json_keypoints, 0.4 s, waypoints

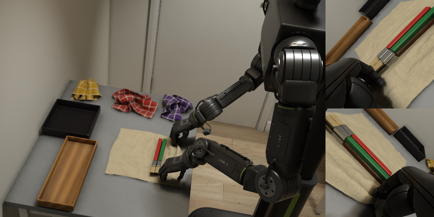R 328 -66 13, 0 1 -100, 100 8 0, 0, tips 13 42 101, 19 48 107, 3 45 106, -11 39 102, -23 41 92. L 328 118 19, -2 1 -100, -100 6 2, 36, tips 12 -15 104, 18 -64 106, 3 -64 106, -11 -64 102, -23 -66 92. Base. Camera 336 1093 1111, 5 -78 -63, -98 -15 11
{"right": {"points": [327.2, -67.2, 133.3, 317.7, -67.0, 13.3, 337.6, -65.4, 13.4], "thumb": [12.8, 41.8, 101.2], "index": [19.4, 48.4, 106.5], "middle": [3.2, 45.3, 105.5], "ring": [-10.7, 39.1, 102.4], "little": [-22.8, 41.0, 92.0]}, "left": {"points": [330.5, 116.7, 139.4, 300.0, 119.5, 20.1, 355.7, 115.9, 18.8], "thumb": [12.3, -15.2, 104.4], "index": [17.9, -63.6, 105.5], "middle": [3.3, -63.7, 105.6], "ring": [-10.8, -64.0, 101.9], "little": [-23.2, -66.0, 91.9]}, "base": [0.0, 0.0, 0.000]}

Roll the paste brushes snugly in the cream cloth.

{"right": {"points": [327.3, -66.7, 131.9, 317.2, -67.0, 11.9, 337.1, -65.4, 11.9], "thumb": [15.8, 60.5, 90.2], "index": [16.3, 29.1, 98.2], "middle": [4.0, 36.6, 101.3], "ring": [-10.7, 39.9, 102.4], "little": [-23.6, 41.9, 92.0]}, "left": {"points": [330.7, 116.6, 132.9, 300.3, 119.3, 13.6, 355.5, 115.8, 12.3], "thumb": [12.5, -15.0, 104.4], "index": [17.8, -63.6, 105.5], "middle": [3.3, -63.8, 105.5], "ring": [-10.7, -64.1, 101.9], "little": [-23.1, -66.2, 91.9]}, "base": [0.0, 0.1, 0.000]}
